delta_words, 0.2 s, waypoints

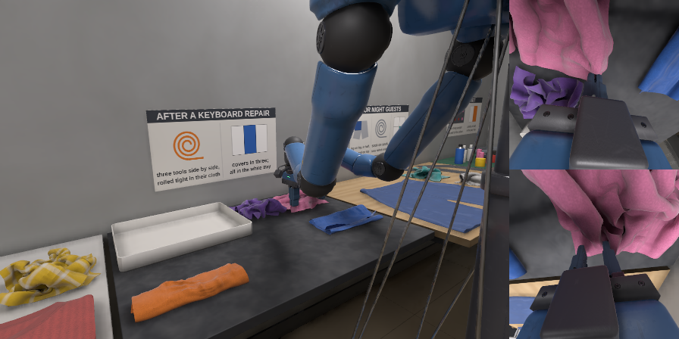R 269 356 1144, 0 100 1, -57 -1 82, 32. L 144 342 1011, 0 100 0, 51 0 -86, 2. Base. Camera 388, -1 20 98, 100 4 0

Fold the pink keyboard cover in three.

R left 4 up 1 near 3 ccw 1 L right 0 open 1 B500500500
